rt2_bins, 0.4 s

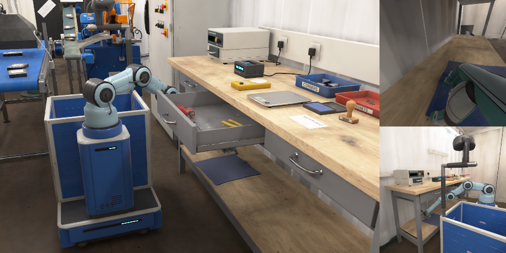R 22 861 300, -3 57 -82, 99 10 3, 45, tips 18 12 148, 18 100 149, 7 52 88, -12 48 79, -25 47 71. Camera 1984 -121 1301, -88 30 -36, 32 95 0

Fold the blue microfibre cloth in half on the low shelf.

0 127 144 115 128 128 130 183 128 136 128 128 120 128 128 128 128 128 128 128 128 128 128
